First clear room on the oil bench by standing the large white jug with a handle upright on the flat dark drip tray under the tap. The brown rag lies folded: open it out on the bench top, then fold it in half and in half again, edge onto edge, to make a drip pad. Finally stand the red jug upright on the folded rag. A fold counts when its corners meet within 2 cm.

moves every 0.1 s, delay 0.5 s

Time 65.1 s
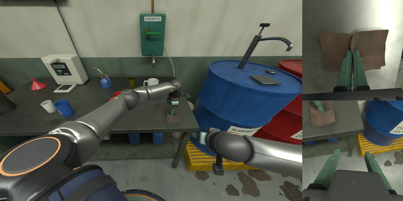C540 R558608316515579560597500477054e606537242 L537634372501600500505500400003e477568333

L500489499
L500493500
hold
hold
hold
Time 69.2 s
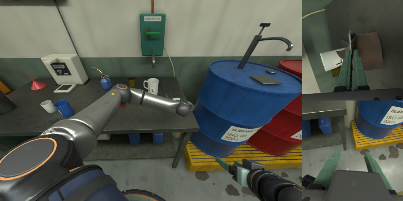C540 R573608288515579560597500477054e620538213 L536614385496550587502587450003e469563335

L499498503504500501500e504496500
L499496507509500501500e507492500
L499494512515499501500e514492498
L499494513518499501500e516492497
Re500498499 L499496507516500501500e516494495
L500500498511500500500e514499496
L500503489506500500500e513499496
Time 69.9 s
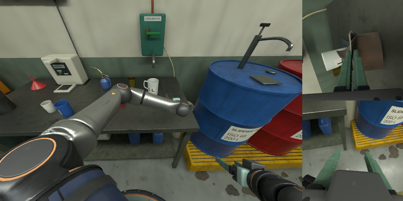C540 R573608288515579560597500477054e620537213 L536613386496546589502589454003e470562335

L500508482e513498496
L501507480
L501506480500499500500
L500505484
L501503488e506498498
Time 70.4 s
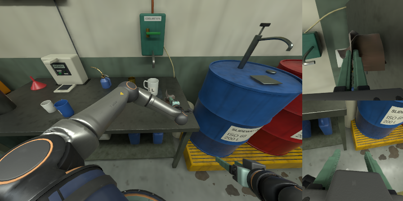C540 R573608288515579560597500477054e620537213 L536611389495522597501598478003e477559334

L500501493
hold
L500500500
hold
hold
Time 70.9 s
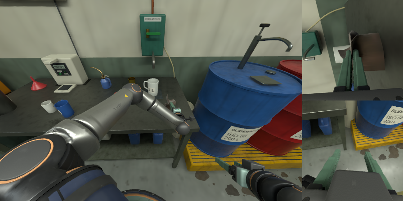C540 R573608288515579560597500477054e620537213 L536615379495521598501598479003e482560332

hold
hold
hold
hold
L500502497505500501500
L500504492510500501500e513508493
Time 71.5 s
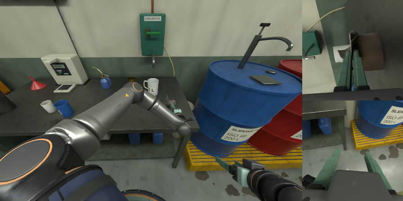C540 R573608288515579560597500477054e620537213 L536614378495521598501598479003e483558332

L500507486511500501500e521509489
L501508482510500501500e520510488
L501509479e515509490
L500509479500500500500e514502492
L500508482497499500500
L501505487497499500500
L500503494
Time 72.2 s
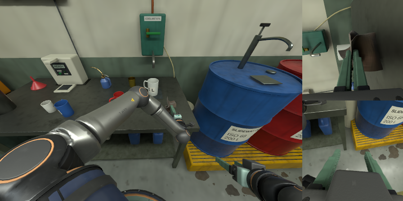C540 R573608288515579560597500477054e620537213 L536617374495508600500600492003e488561329

R500500500 L500501498
hold
hold
hold
hold
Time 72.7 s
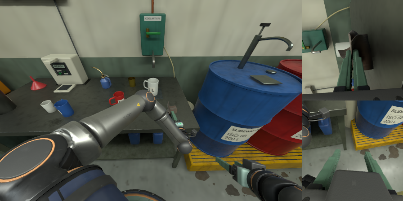C540 R573607288515579560597500477054e620537213 L537620365495509599500600491003e494563326

L501503496495501499500
L501506491489500499500
L500507487485500499500
L501509485483500499500
L501510484481500499500
L501510485481500499500
L501509487481500499500
L501509487482500499500
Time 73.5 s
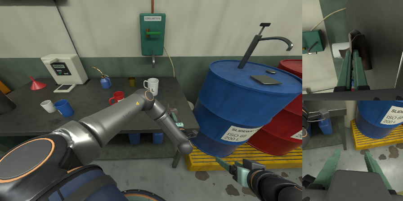C540 R573607288515579560597500477054e620537213 L537621363495516599501599484003e493562326

L501510488482500499500
L501510488481500499500
L501508490483500499500
L501506491486500499500
L501504494492500499500
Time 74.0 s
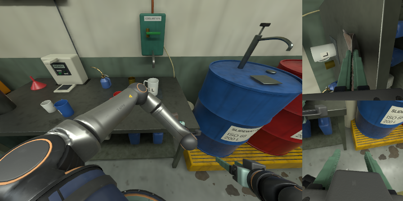C540 R573607288515579560597500477054e620537213 L537627355496548587502588452003e487558330

hold
hold
hold
hold
L500499498500500500513
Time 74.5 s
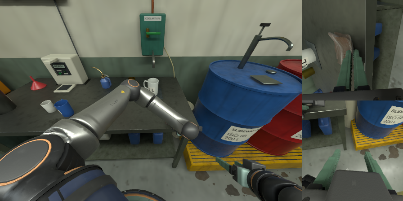C540 R573607288515579560597500477054e620537213 L538631349496573568503568427004e480556333

L500497496500500500525
L500496494
L500497492499501501525
L500498491
L500496494500500500519
L501494495
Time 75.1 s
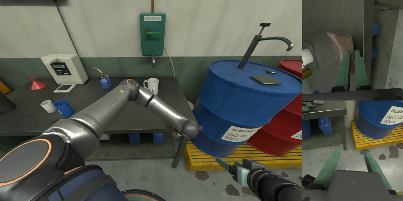C540 R573607288515579560597500477054e620537213 L538631349497574567504567426012e479556333

L500494495
L500492495
L500488496499500500500
L499481498497500500500
L497477501493500500505
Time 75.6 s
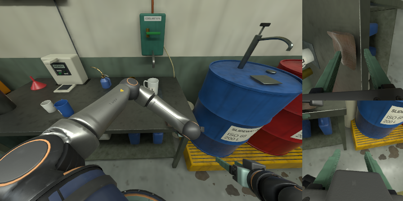C540 R573608288515579560597500477054e620537213 L538629345497574567503567426054e480555333

L493484507485500499500
L490494513478500498508
L488498517475500498500
L488497517475500498504
L488496516474500498500
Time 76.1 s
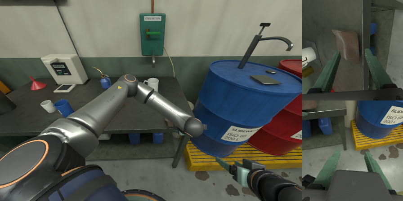C540 R573607288515579560597500477054e620537213 L537622343497576564503565424054e479552334

L488496516475500498500
L491497513480500498500
L494498509486501499500
L497498505493501500500
L499499501498500500503
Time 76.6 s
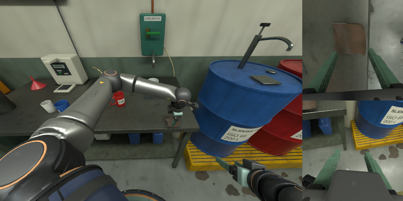C540 R573607288515579560597500477054e620537213 L531618351498596527505527404068e462549337

hold
hold
hold
hold
L500502503500507500496
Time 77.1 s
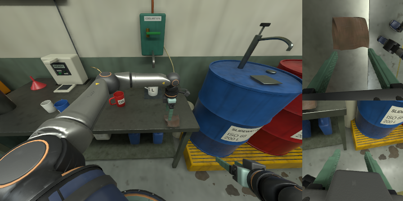C540 R573607288515579560597500477054e620537213 L527617356500600500505500400068e458551338

L500503505500516500489
L501505507500524500500
L501506509501530500494
L501506510501532499500
L502506509501533499494e505500500
L502506509501533499500
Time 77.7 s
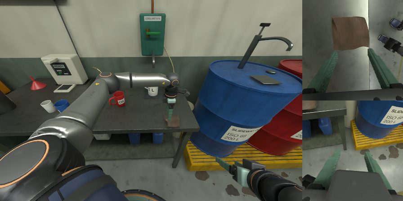C540 R573607288515579560597500477054e620537213 L527618357500600500498500400063e458551338

L501505510501532499494
L501505510500532500500
L501506509500533500495
L501510508501531499500
L501513508501525499500
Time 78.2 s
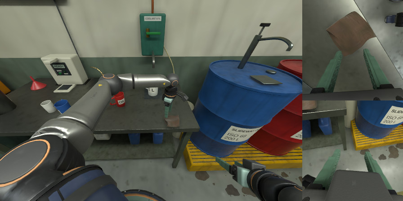C540 R573608288515579560597500477054e620537213 L528621361500600500445500417048e460553338

L501514505501515500500
L500513501
L500508500500501500500
hold
L500500500
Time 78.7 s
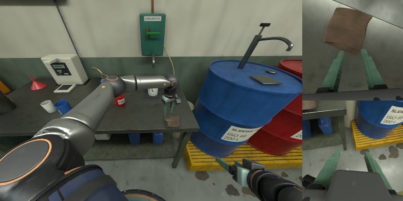C540 R573608288515579560597500477054e620537213 L528625366500600500408500461037e463555337

hold
L500501500
L500507500
L500514499
L500515499
L500511500
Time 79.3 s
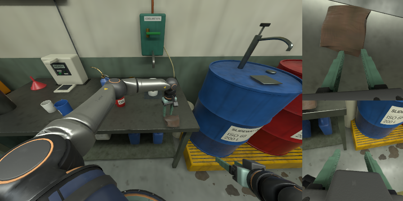C540 R573608288515579560597500477054e620537213 L528629367500600500405500469037e464557337

L500507500
R500501500500500501500 L500506500
R500501501 L500505500
R501500501500500500500
L499504500
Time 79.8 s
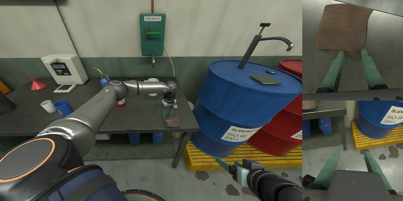C540 R573608288515579560597500477054e620537213 L529634367500600500405500469037e465559337

R500500501
hold
hold
hold
L500504500500500501500
hold
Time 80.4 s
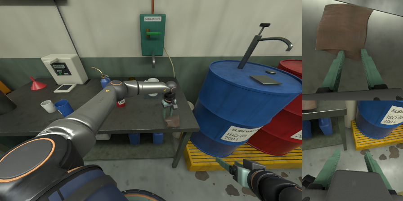C540 R573608288514579560597500477054e620537213 L529634367500600500405500469037e465559337

hold
hold
hold
L500504500500500501500
hold
L500503500499500501500
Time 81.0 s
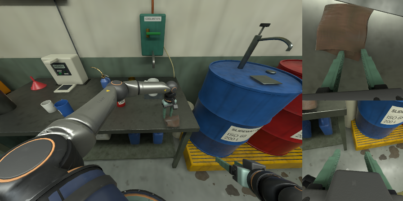C540 R573608288514579560597500477054e620537213 L529634367499600500405499469037e466559337

hold
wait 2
L499504499500500500494
L498503499
L497503499500500501490
L496504499
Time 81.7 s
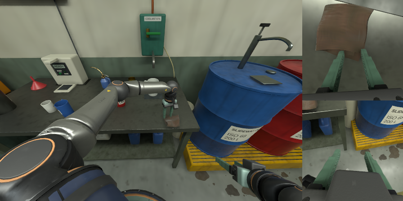C540 R573608288514579560597500477054e620537213 L529634367498600499405498469037e467559337

L496504499500500500495
L496504499
L497504499
hold
hold
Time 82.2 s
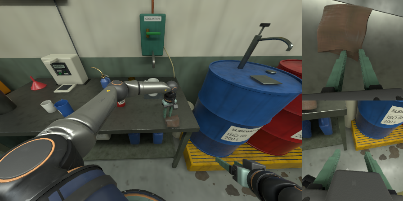C540 R573608288514579560597500477054e620537213 L528634367498600499405498469027e466559337

L497504499500500501497
L496504499500500501497
L496504499500500501495
hold
L498504499
hold
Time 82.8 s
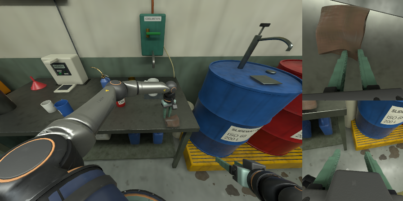C540 R573608288514579560597500477054e620537213 L527634366499600499405498470022e465559337

hold
L498499500499500501503
L498493500499498501511
L499487500500492500500
L499483500500484500506
L498487499500476500500
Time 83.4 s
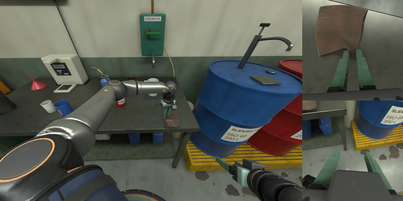C540 R573608288514579560597500477054e620537213 L527634366498600500405498470015e464559337

L498494498500471500507
L499497498500469500500
L499497497500470500505
L499497497500470500500
L498497497500469500507
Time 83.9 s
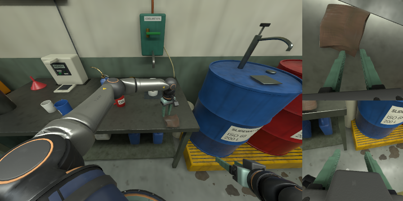C540 R573608288514579560597500477054e620537213 L526628366498600499411498454032e463557337

L498498498500469500500
L498498497500469500506
L499497497500469500500
L499497497499470500503
L498497498499475500500
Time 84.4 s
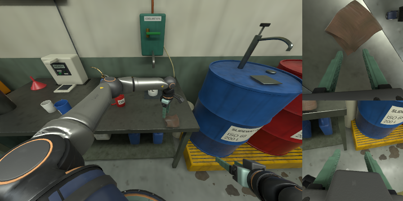C540 R573608288514579560597500477054e620537213 L525627365499600499450499413048e460556337

L499498498500482500500
L500499499500491500500
hold
hold
hold
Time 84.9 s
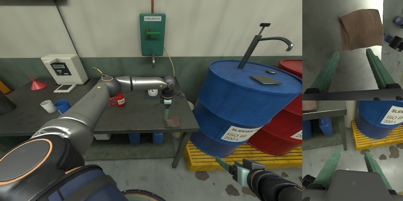C540 R573608288514579560597500477054e620537213 L524625363500600499504499400060e458555338

L500508499499500500500
L500521498497500500500
L500526498496500500500
L500522498
L501514499499500499500
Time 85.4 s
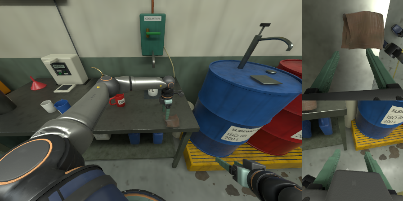C540 R573608288514579560597500477054e620537213 L524625363500600500516500401060e457555338

L500507499
L499506499499501500497
L499504499
hold
L500504499
